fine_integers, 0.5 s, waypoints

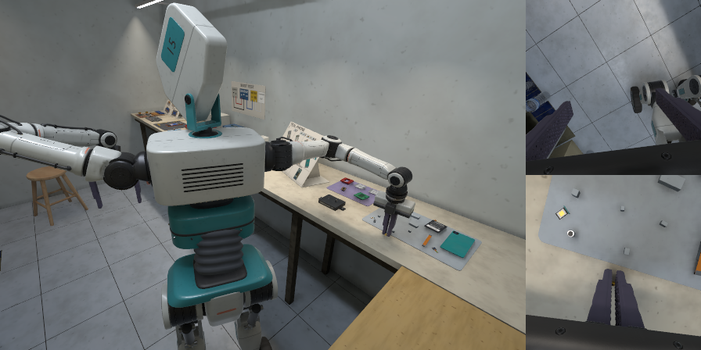R -88 -673 822, 7 -13 -99, -88 -47 0, 6. L 288 328 914, 0 0 -100, 0 -100 0, 128. Base. Camera -705 82 1446, 86 -30 -42, -32 -95 2
-8813,-67289,82171,26253,-15673,1880,628,28795,32750,91440,31412,10,7,12800,0,0,0

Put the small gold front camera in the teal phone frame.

-8805,-67237,81402,26247,-15682,1830,1828,28794,32749,91442,31414,10,8,12800,4,8,1
